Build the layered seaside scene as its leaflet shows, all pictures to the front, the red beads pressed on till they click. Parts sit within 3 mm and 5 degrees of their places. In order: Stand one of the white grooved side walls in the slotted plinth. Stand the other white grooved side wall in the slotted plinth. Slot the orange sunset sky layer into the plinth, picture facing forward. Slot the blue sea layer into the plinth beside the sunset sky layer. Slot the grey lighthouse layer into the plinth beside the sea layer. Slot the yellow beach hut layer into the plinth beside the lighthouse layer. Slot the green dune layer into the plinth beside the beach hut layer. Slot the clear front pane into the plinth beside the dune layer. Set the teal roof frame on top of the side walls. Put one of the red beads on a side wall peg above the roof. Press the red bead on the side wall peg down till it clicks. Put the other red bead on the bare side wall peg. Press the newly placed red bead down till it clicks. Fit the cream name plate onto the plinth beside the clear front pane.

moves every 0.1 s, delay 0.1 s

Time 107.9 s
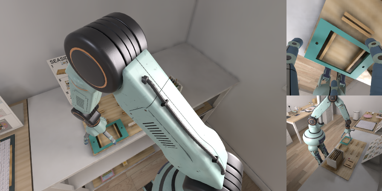C552 R448672318501600500587499549142t500418646i570541646m429541646e487534297 E470552

hold
hold
R500507501
R500514501
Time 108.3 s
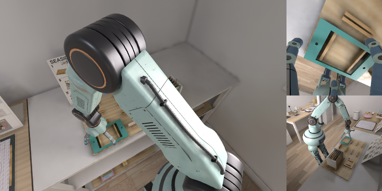C552 R448674318500600500587500549142t500418646i570541646m429541646e486535298 E470552

R501515500
R501513500500501500500
R500512500
R500510500500500500500
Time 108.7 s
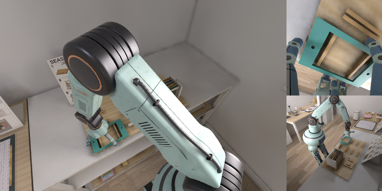C552 R448679318500600500587500549142t500418646i570541646m429541646e483539300 E470552

R500506500
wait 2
Rt500506500i495497500m506497500
R500501500t500507501i497498501m503498501
Rt500506502i493496503m507496503
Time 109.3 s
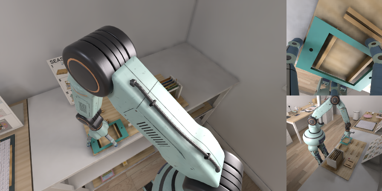C552 R448682318500600500587500549142t500419647i569540647m430540647e482541301 E470552

Rt500508503i488493504m511494504
Rt500508502i487493503m513493503
Rm512494503
hold
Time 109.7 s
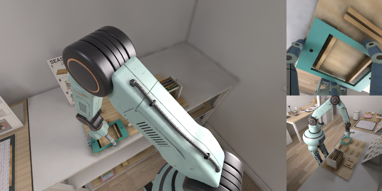C552 R448682318500600500587500549135t500425648i566537648m434537648e482541301 E470552

R500499500
R500491500
R500481500
R501469500
R502461501
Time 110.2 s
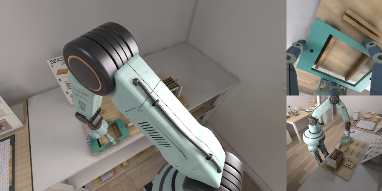C552 R448680318500600500587500549134t500426648i565537648m434537648e484538299 E470552

R506458507
R512460514
R519465523
R525470531
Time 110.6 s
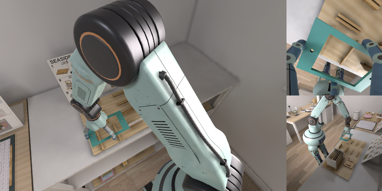C552 R451661321500600500587500549134t500426648i565537648m434537648e494527296 E470552

R529474536
R531476537
R531477536i488496503m512495503
R531478536
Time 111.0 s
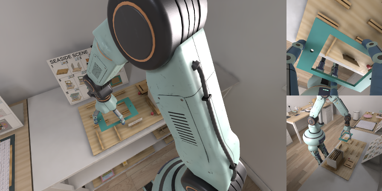C552 R461650333500600499587501549134t500426648i565537648m434537648e507521297 E470552

R534482535
R537486534
R540490532
R542494530
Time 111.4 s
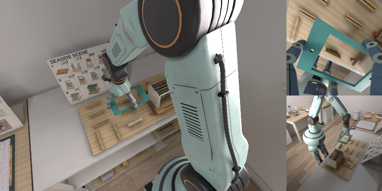C552 R478640351499600499587501549134t500426648i565537648m434537648e516518300 E470552

R544498528
R545500527
R546501526
R546501526
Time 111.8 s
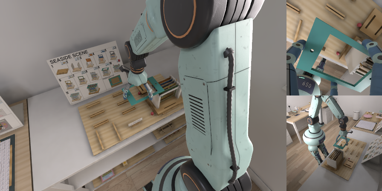C552 R495639362499600499587501549134t500426648i565537648m434537648e523518304 E470552

R545502526
R545502526
R541503524
R535506520
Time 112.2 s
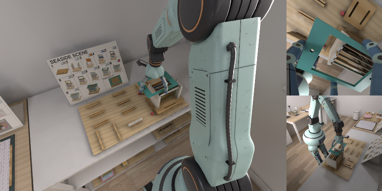C552 R518640375499600499587501549134t500426648i565537648m434537648e531520310 E470552

R523511512
R510514505i488497503m512496503
R502510502
hold
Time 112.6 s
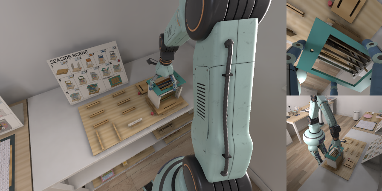C552 R528644380499600499587501549134t500426648i565537648m434537648e534524316 E470552

R500500500
hold
hold
R500504500
R499508501
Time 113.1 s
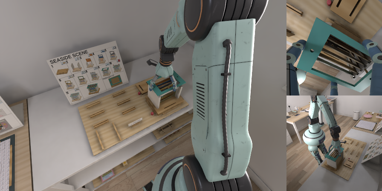C552 R529645381500600500587500549134t500426648i565538648m434538648e534524316 E470552

R499510501
R500509500
R500509499
R500509500
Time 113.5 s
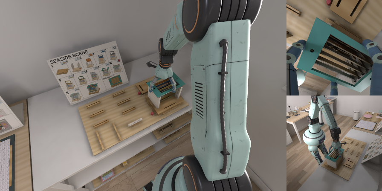C552 R528648381500600500587500549134t500426648i565538648m434538648e534526318 E470552

R500506500t500504501i487496503m513496503
hold
hold
Rt500503501i490497502m510497502
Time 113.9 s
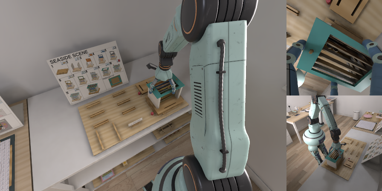C552 R528651381500600500587500549134t500426648i565538648m434538648e534527320 E470552

R500501500t500501500i497499501m503499501
Rt500499500i501501500m499500500
R500498500t500497500i503502500m498501500
R500490500t500496500
R500481500
R501477500t500497500i501500500m499501500
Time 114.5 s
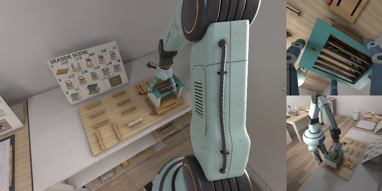C552 R528648381500600500587500549141t500422648i569540647m431539647e534526319 E470552

R501479499t500497500i501501500
R500487500t500498499m498501499
Rt500498499i501501499
Rt500499499
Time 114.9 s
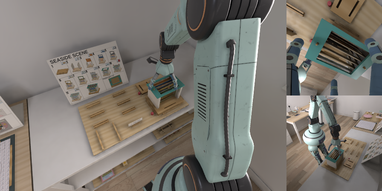C552 R529641381500600500587500549142t500419647i570541647m430540647e534523314 E470552

Rm499501500
R499499500t500505500i496497500m506497500
R495493502t500512500i489494500m511494500
R488487505t500512500i490494500
R474489511500499500500t500510500i490495500m509495500
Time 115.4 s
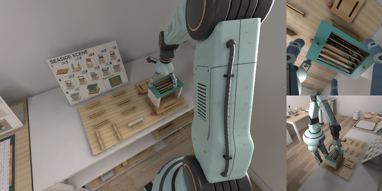C552 R528640381500600500587500549135t500424647i566538647m435537647e534522314 E470552

R460495517500498500500t500506500i490494500m510495500
R450500521500497500500t500505500i490494500m510494500
R445502523500497500500t500505500i490494500m510494500
R444502523500498500500t500507500i490494500m510494500
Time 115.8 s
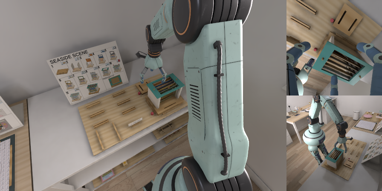C552 R512637388500600500586500551109t500435647i553531647m447531647e527526317 E470552

R445502523500498501500t500508500i490494500m510494500
R453507520500498501500t500508500i490494500m510494500
R465515515t500508500i490494500m510494500
R481529508501499500500t500509500i490494500m510494500
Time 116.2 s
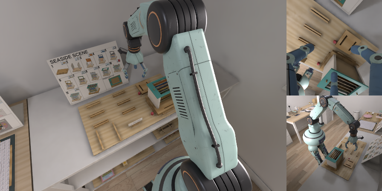C552 R489639398501600499584500554085t500443647i541524647m458524647e516537326 E470552

R495543501t500509500i489494500m511494500
R505550497t500510500i489494500m511494500
R511548494t500512500i489494500m511494500
R515541491t500512500i490494500m510494500
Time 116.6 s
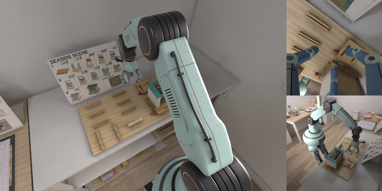C552 R485656399501600499584500554060t500454647i529517647m470517647e512547332 E470552

R518534489t500513500i495497500m505497500
R517525490t500513500i496498500m504498500
R513518492t500504499i495497498m505497498
R507509495t500513494i482490491m518490491
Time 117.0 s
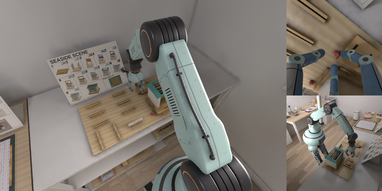C552 R492671395500600500584500554037t500470647i521512647m479512647e514550335 E470552

Rt500505498i496497498m504498498
R500500500t500513496i488493494m512493494
Rt500498503i510505505m491505505
R500501500t500500501i501501501m499500501
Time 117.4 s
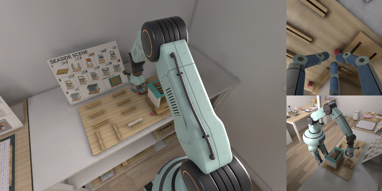C552 R493673394500600500584500554015t500480644i511506643m489507643e514550335 E470552

R500506500t500495503i510506504m490506504
R500512501
R500515501
R500515501
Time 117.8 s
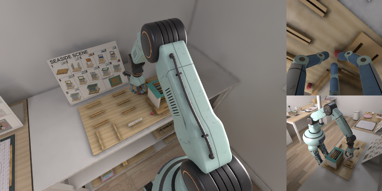C552 R493675394501600500584500554022t500478646i516509645m484509645e514552336 E470552

R500513500i501501501
R500509500m499500501
R500505500
hold
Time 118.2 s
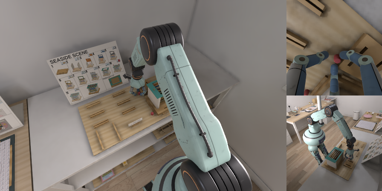C552 R493682394501600500584500554029t500477647i520512647m480511646e513556338 E470552

hold
R499500500t500505500i495497500m505497500
R499501500
R500500500t500505500i495497500m505497500
Rt500505500i495497500m505497500
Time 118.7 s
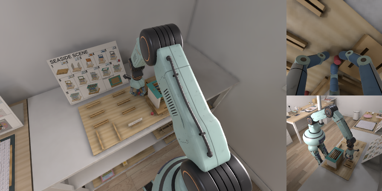C552 R493682394501600500584500554023t500481647i517510647m483510647e513556338 E470552

Rt500505500i499499499m501500499
Rt500505500
Rt500505500
R500498500t500505500
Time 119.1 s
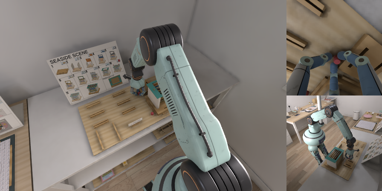C552 R493682394501600500584500554017t500486647i516508647m484508647e513556338 E470552

R500490500t500505500
R499479501t500505500i500501500
R496463503t500505500
R492449505t500502499i496499499m504499499
